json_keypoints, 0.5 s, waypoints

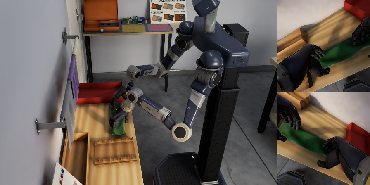R 481 -78 43, -17 21 -96, 99 -1 -17, 50, tips 15 14 125, 21 79 125, 4 79 125, -13 80 122, -28 82 109. L 500 69 47, -17 -21 -96, -98 1 17, 50, tips 15 -14 124, 21 -79 126, 4 -79 125, -12 -80 122, -28 -82 109. Base. Camera 557 1322 1057, -11 -83 -54, -99 12 1
{"right": {"points": [500.5, -103.3, 158.9, 446.0, -77.8, 49.3, 515.3, -78.4, 37.2], "thumb": [14.8, 14.0, 124.5], "index": [21.2, 79.5, 125.4], "middle": [3.8, 79.1, 124.9], "ring": [-12.9, 79.7, 121.7], "little": [-27.6, 82.1, 109.1]}, "left": {"points": [520.1, 93.9, 162.9, 465.3, 69.2, 53.4, 533.8, 68.7, 41.3], "thumb": [15.0, -14.4, 124.0], "index": [21.0, -79.1, 125.7], "middle": [4.1, -78.8, 125.4], "ring": [-12.1, -80.0, 121.7], "little": [-27.9, -81.6, 109.1]}, "base": [0.0, 0.0, 0.000]}

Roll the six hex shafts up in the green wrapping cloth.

{"right": {"points": [500.1, -103.3, 159.1, 445.7, -77.8, 49.5, 514.8, -78.4, 37.5], "thumb": [14.9, 14.1, 124.5], "index": [21.2, 79.4, 124.9], "middle": [3.8, 79.0, 124.9], "ring": [-12.1, 79.0, 121.2], "little": [-27.4, 81.7, 108.9]}, "left": {"points": [515.2, 94.1, 155.6, 460.3, 69.2, 46.0, 529.4, 68.8, 34.0], "thumb": [14.9, -14.5, 124.0], "index": [21.0, -79.3, 125.7], "middle": [4.1, -79.8, 125.5], "ring": [-12.1, -80.1, 121.7], "little": [-27.8, -81.6, 109.0]}}
